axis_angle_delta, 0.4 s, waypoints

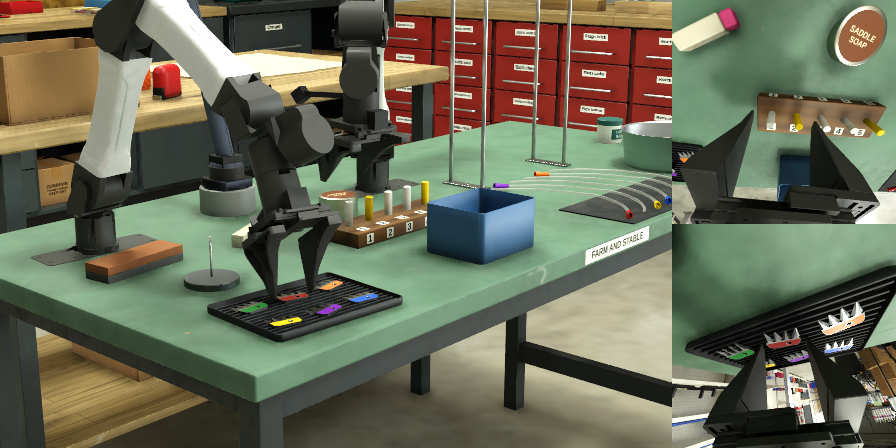R 479 -241 22, 49 -10 -87, 20 98 0, 54. L 267 39 108, -4 1 -100, 2 100 1, 75. Camera 1604 -1136 490, -73 63 -26, 66 75 -1

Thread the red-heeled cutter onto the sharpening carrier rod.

right position: 0.0 -0.1 0.0; rotation: -0.99 -0.05 -0.15 0.2; gripper: 3.6
left position: 0.0 0.0 0.0
